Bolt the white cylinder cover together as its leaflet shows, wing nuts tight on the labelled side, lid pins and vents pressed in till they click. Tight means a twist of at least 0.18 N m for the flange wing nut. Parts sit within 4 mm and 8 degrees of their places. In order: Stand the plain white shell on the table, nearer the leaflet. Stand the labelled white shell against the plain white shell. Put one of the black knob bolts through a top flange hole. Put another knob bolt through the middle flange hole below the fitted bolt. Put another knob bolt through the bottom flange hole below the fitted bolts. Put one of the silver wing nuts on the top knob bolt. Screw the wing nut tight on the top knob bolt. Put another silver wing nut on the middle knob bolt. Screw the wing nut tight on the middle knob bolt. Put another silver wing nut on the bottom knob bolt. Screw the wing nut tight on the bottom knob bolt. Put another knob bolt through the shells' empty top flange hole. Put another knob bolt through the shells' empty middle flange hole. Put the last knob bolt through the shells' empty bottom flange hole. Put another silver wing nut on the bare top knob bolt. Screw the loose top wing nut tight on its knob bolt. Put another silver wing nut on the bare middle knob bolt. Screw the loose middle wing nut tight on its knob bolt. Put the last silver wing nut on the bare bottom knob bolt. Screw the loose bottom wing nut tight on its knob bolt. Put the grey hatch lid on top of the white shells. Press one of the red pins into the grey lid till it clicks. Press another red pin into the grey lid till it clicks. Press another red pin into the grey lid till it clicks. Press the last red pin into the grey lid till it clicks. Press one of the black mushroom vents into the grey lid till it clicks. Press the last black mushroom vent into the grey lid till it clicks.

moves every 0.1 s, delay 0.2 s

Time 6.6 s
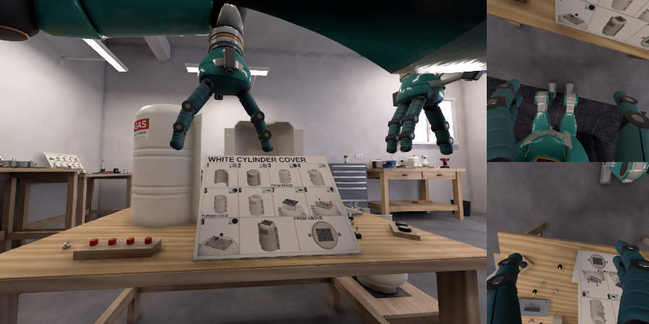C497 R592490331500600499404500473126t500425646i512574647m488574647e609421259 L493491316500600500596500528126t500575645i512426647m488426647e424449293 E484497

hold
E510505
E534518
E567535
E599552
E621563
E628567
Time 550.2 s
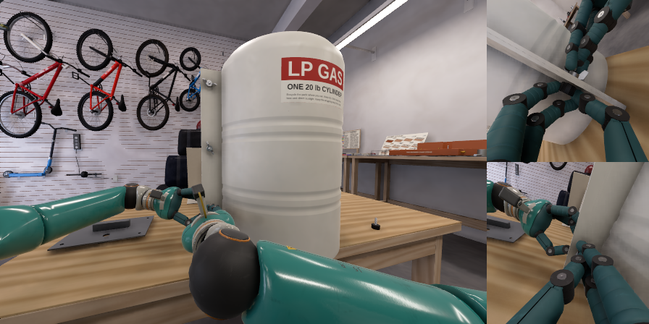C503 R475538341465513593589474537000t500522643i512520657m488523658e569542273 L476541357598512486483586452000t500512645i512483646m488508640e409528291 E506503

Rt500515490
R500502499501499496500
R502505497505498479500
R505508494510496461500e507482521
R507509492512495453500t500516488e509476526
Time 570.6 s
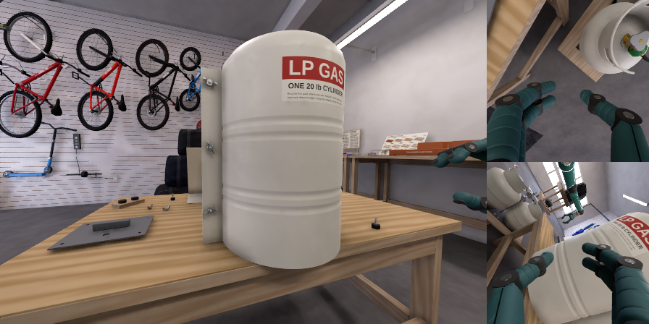C503 R581511308400500509504407536040t500471646i512528647m488528646e640472238 L333533340500600500441500419034t500526646i512475647m488475647e371479275 E506503

L500482499511500496500e491476476
L500480499511500496500e493476478
L501483499510501496500e495480482
L501485500509501497500e497482485
L501489500507500497500
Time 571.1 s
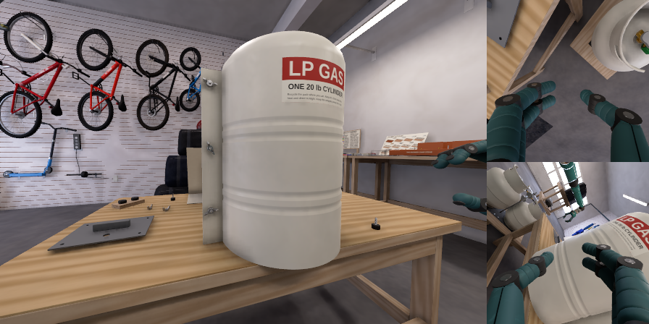C503 R581511308400500509504407536040t500471646i512528647m488528646e640473239 L332524339505598517442517420034t500526646i512475647m488475647e366469265 E506503

L501490500506500497500
L500489500507500497500
L499488498507500498500
L499488498507500498500
L500489499507500498500
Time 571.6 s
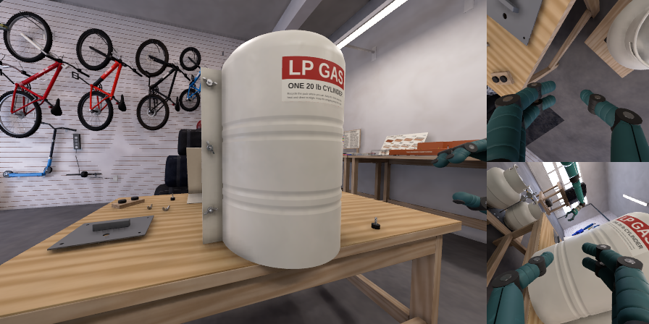C503 R581511308400500509504407536040t500471646i512528647m488528646e640472238 L333517340511594531443532424034t500526646i512475647m488475647e365466257 E506503

L499494499
L499498499
hold
hold
B501500499
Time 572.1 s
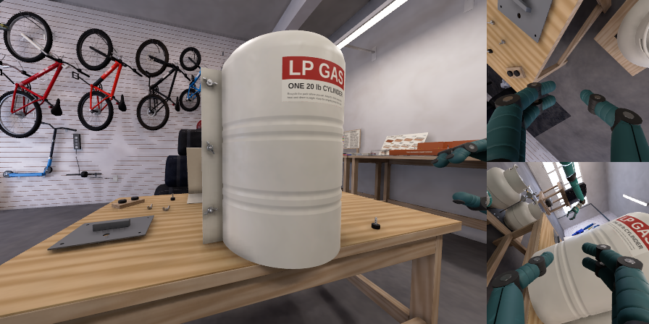C503 R581511308400500509503407536040t500471646i512528647m488528646e640472238 L332513339513591540444540428034t500526646i512475647m488475647e363470253 E506503

B506502491
B516507477
B527511462
B536514449
B543517439
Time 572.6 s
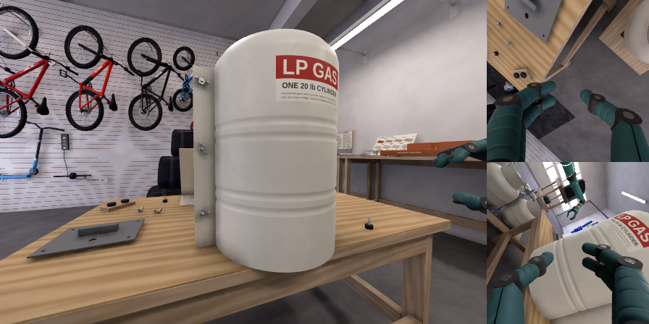C502 R581511308400500510504407536040t500471646i512528647m488528646e640473240 L332512339513591540444540428034t500526646i512475647m488475647e362470250 E506503

B547518433
L500501501 B548518431
B547518433
B545517436
B539515445
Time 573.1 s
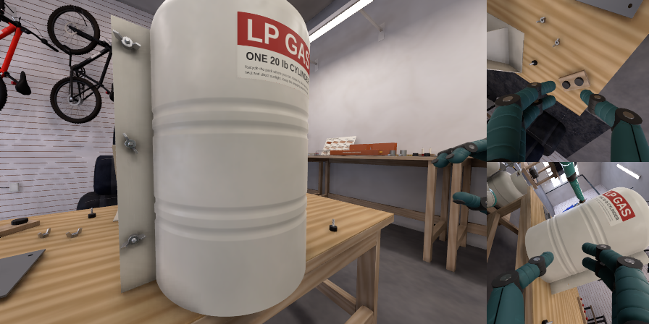C503 R581511308400500510503407536040t500471646i512528647m488528646e640472239 L332513339513591539444540428034t500526646i512475647m488475647e362470246 E506503

B531512456
B521508469
B510504484
hold
hold
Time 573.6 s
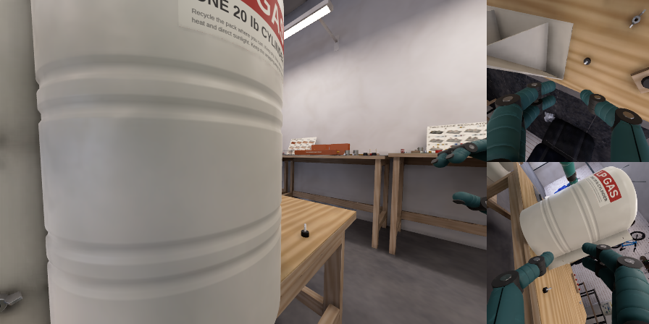C503 R581511308400500510503407536040t500471646i512528647m488528646e640472238 L332513339513591539444539427034t500526646i512475647m488475647e363470251 E506503

hold
hold
hold
hold
hold
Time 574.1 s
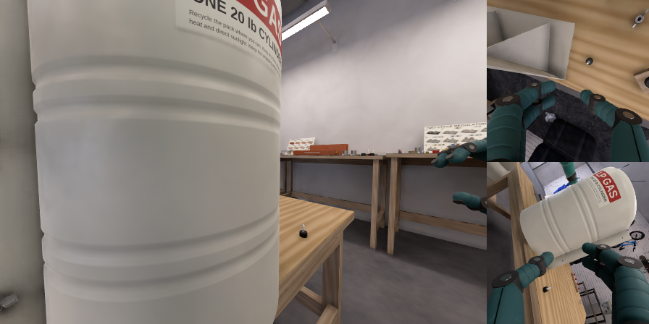C503 R581511308400500509503407536040t500471646i512528647m488528646e640472238 L332513339513591540444540428034t500526646i512475647m488475647e363470253 E506503

E510502
E535506
E566511
E589515
E593515
E574512
E544507
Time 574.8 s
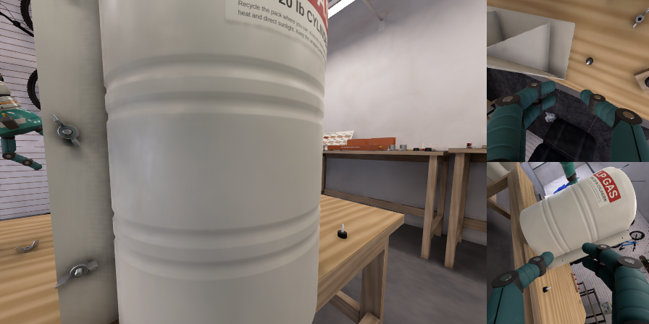C505 R597510288405500532512407534040t500471646i512528647m488528646e639472206 L362512374522591536429540442034t500526646i512475647m488475647e372469283 E519505

hold
hold
hold
hold
hold
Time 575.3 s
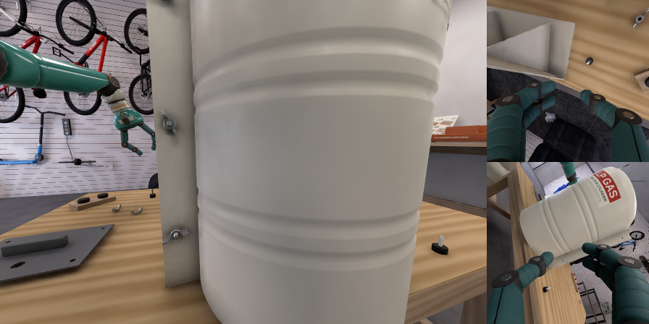C507 R610509261416500555520407530040t500471646i512528647m488528646e630470172 L405511404530591529416540462034t500526646i512475647m488475647e391468314 E534507

hold
L498499500500503502500
L496498500501507504500
L495497499501512506500
L493499499501517508500
L494501500500520510500
L495504499500521510500
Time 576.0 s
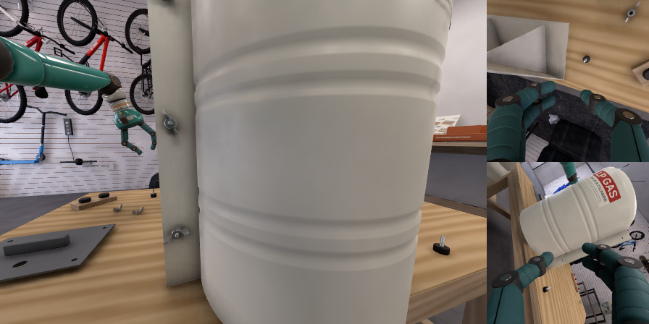C507 R610509260416500555520407530040t500471646i512528647m488528646e630470171 L404510404528592527411535472034t500526646i512475647m488475647e393467315 E534507

L496506499500521509500e510495507
L497510499500520508500
L500514501500521508500
L502520501499522509500
L506525502499524509500
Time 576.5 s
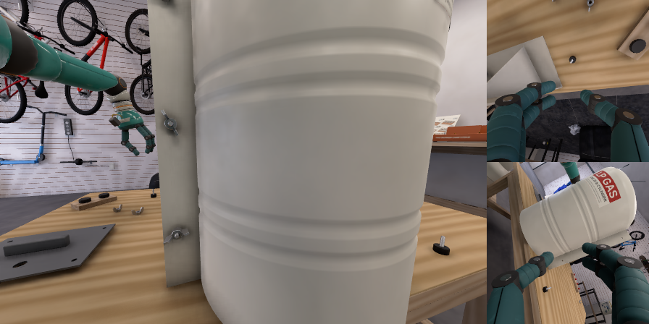C507 R610509260416500555520407530040t500471646i512528647m488528646e630471171 L401513403521596517402520510034t500526646i512475647m488475647e398463320 E534507

L508530502498527509500
L509534503498529509500
L510536504498529509500
L510535504498526509500
L510531505498522508500
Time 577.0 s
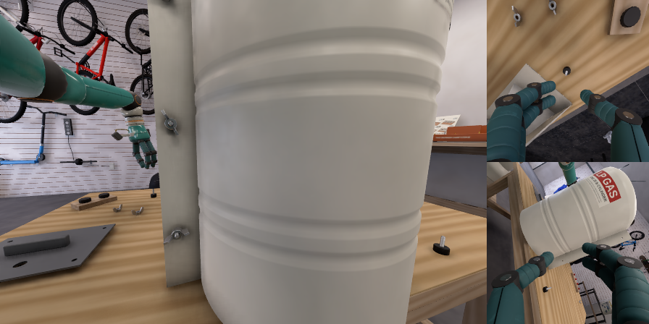C507 R610509260416500555520407530040t500471646i512528647m488528646e630471171 L405527404511599506417506555034t500526646i512475647m488475647e404474326 E534507

L507523504499517505500
L505516502499511503500
L502508501500506502500
L501503500500502501500
hold
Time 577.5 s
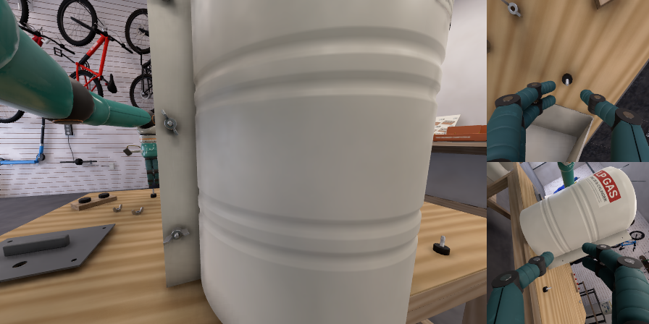C507 R610509260416500555520407530040t500471646i512528647m488528646e630471171 L409542406501600500443500582034t500526646i512475647m488475647e412482331 E534507

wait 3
L499500500
hold
hold
L500503500t500498500i500502500m500502500
L499506500t500497499
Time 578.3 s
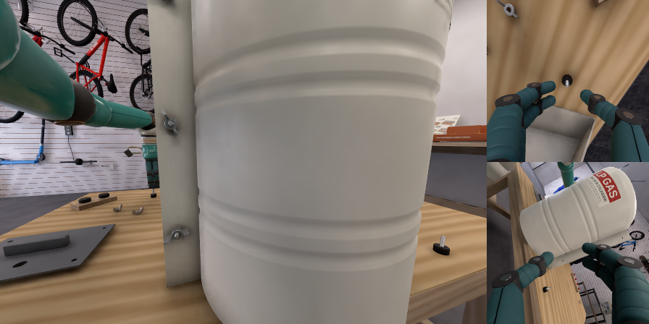C507 R610509260416500555520407530040t500471646i512528647m488528646e630471171 L409543406500600500445500583034t500526646i512475647m488475647e412483331 E534507

L498511500t500491497i500507498m500507498
L498514500t500497499i500502499m500503499
L499516500t500502501i500499500m500499500
L500516500m500497501
L500516500i500498501
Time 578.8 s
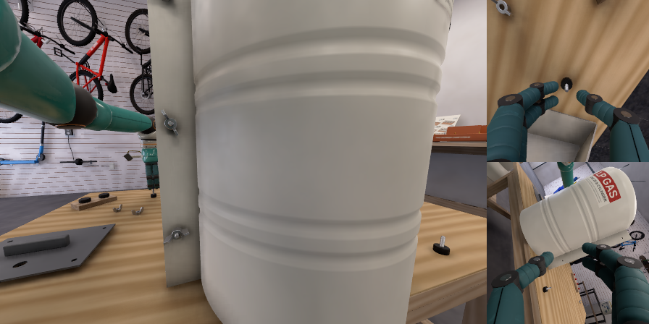C507 R610509260416500555520407530040t500471646i512528647m488528646e630471171 L408547406500600500445500583023t500520644i512480645m488480646e412485331 E534507

L500515500
L500512500
L500508500
hold
L500504501
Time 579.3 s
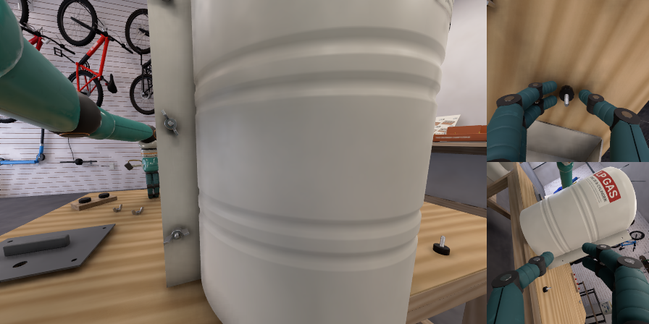C507 R610509260416500555520407530040t500471646i512528647m488528646e630471171 L408555406500600500444500583030t500524645i512477646m488477646e414489331 E534507

hold
hold
L500502500t500496500i500503500m500503500
L500499500t500495500i500504500m500504500
Lm500504500
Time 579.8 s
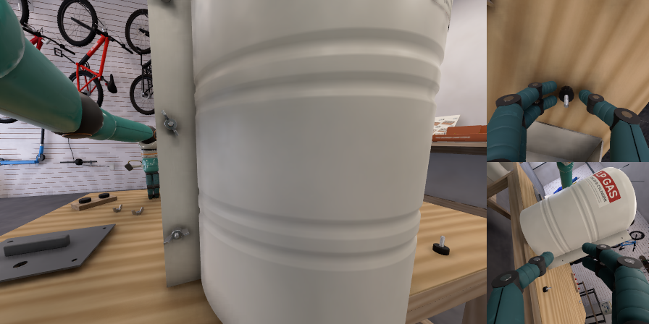C507 R610509260416500555520407530040t500471646i512528647m488528646e630471171 L408556406500600500445500583030t500524645i512477646m488477646e414489332 E534507

Lt500495500i500504500m500504500
Lt500495500i500504500m500504500
Lt500495500m500504500
Lt500495500i500504500m500504500
Lt500501500i500504501m500499500
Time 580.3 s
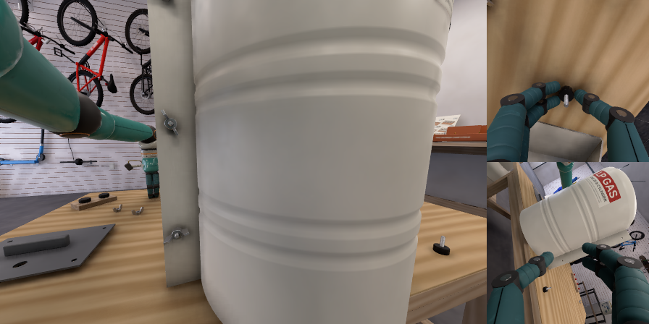C507 R610509260416500555520407530040t500471646i512528647m488528646e630471171 L408555406500600500445500583018t500517645i512482646m488482646e414489331 E534507

hold
Lt500492497i500503499m500506498
L500498500t500480492i500510495m500515495
L500496500t500479490i500512494m500516494
L500491500t500480490i500514493m500517493
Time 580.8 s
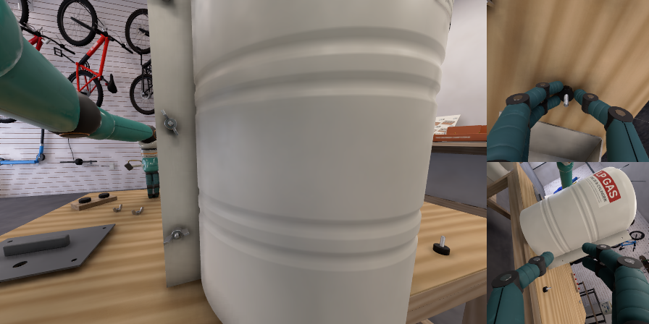C507 R610509260416500555520407530040t500471646i512528647m488528646e630471171 L408555406500600500445500583015t500516646i512485647m488483647e414489331 E534507

L500487500t500480490i500516493m500518493
L500481500
L500479500
L500482500
L500487499
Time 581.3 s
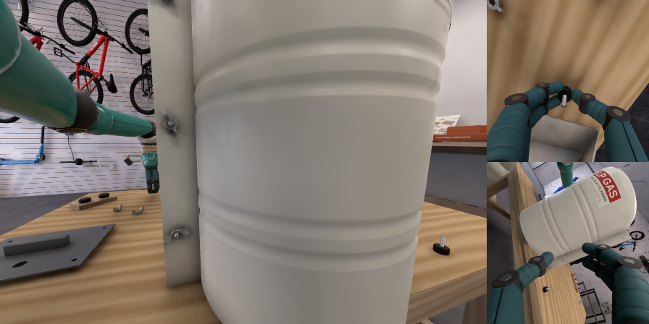C507 R610509260416500555520407530040t500471646i512528647m488528646e630471171 L408549406500600500445500583011t500513645i512486646m488484646e412486331 E534507

L500493500
L500498500
hold
hold
L500491500
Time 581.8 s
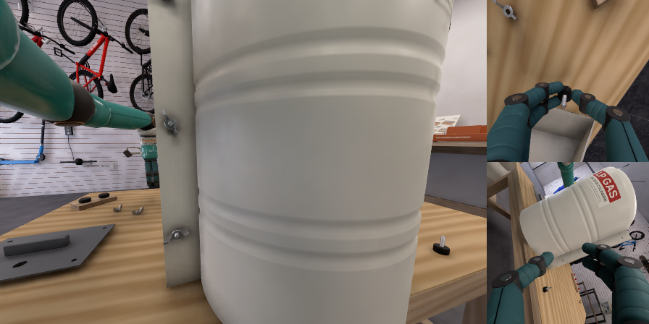C507 R610509260416500555520407530040t500471646i512528647m488528646e630471171 L408543406500600500444500583011t500513645i512486646m488484646e411483331 E534507

L500480500
L500466500
L500459499
L500464499
L500476500
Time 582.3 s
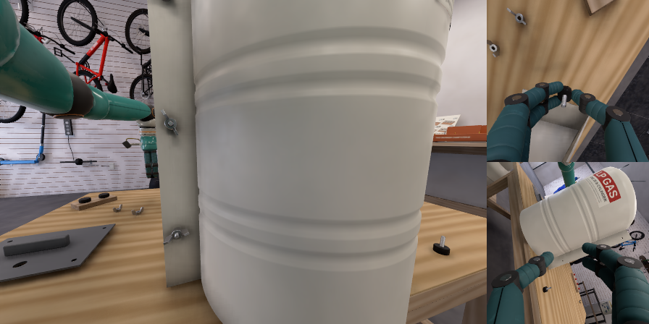C507 R610509260416500555520407530040t500471646i512528647m488528646e630471171 L408532406500600500445500583011t500513645i512486646m488484646e411479331 E534507

L499488500
hold
hold
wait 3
B500499501
B499497503
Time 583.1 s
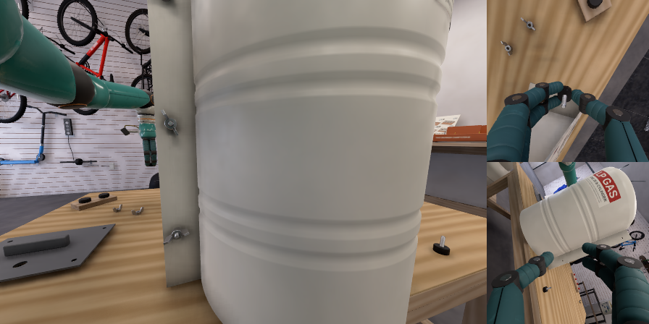C507 R610509260416500555520407530040t500471646i512528647m488528646e630471171 L408523406500600500445500583011t500513645i512486646m488484646e412474331 E534507

Lt500481491m500519492 B499495505
B500494506
B500492508
B499490510
B499488512
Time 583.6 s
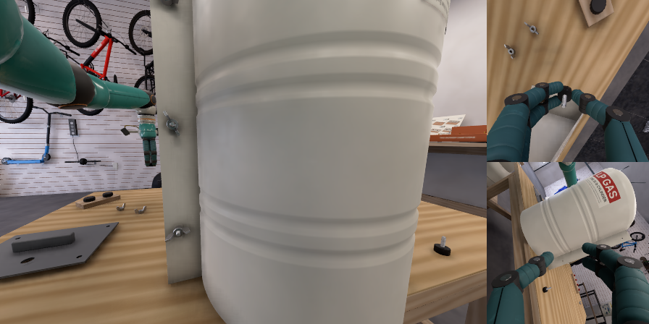C507 R610509260416500555520407530040t500471646i512528647m488528646e629471171 L408523406500600500445500583011t500513645i512486646m488484646e412474332 E534507

B499487514
B499485515
B499483517
B499482519
B499480521
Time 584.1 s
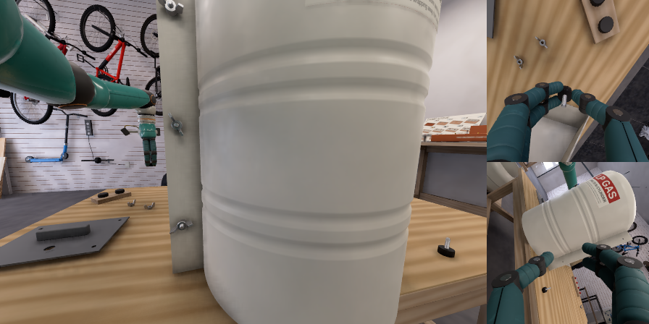C507 R610509260416500555520407530040t500471646i512528647m488528646e629471171 L408524406500600500445500583011t500513645i512486646m488484646e412474332 E534507

B499478522
B498477523
B498476525
B499474527
B499473528
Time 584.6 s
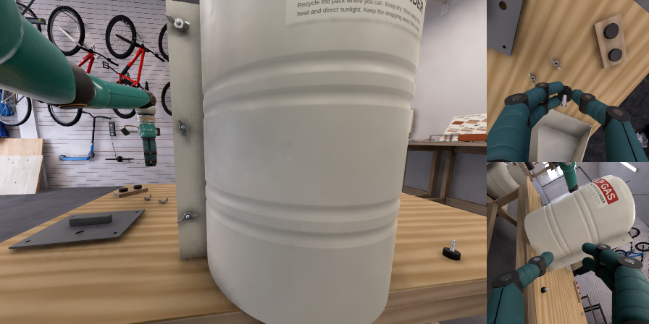C507 R610509260416500555520407530040t500471646i512528647m488528646e628471171 L408523406500600500445500583011t500513645i512486646m488484646e412474333 E534507

B498472529
B498470531
B498469532
B499468533
B499466534
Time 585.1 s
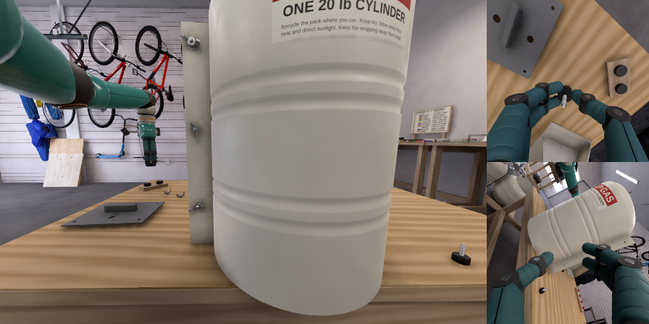C507 R610509260416500555520407530040t500471646i512528647m488528646e628471171 L408523406500600500444500583011t500513645i512486646m488484646e412474333 E534507

B498465535
B498465535
L500500500 B498464537
B498463538
B499463538
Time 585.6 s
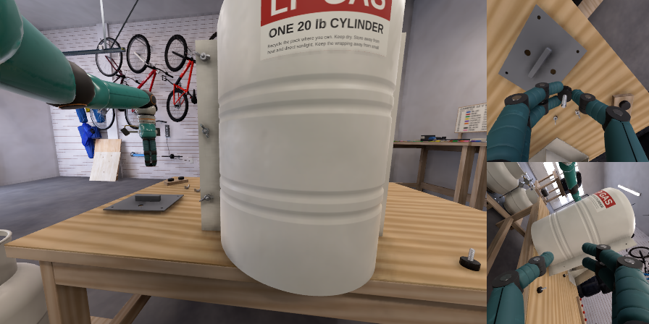C507 R610509260416500555520407530040t500471646i512528647m488528646e628471171 L408524406500600500445500583011t500513645i512486646m488484646e412474334 E534507

B499462539
B498461540
B498461540
B498460541
B498461540
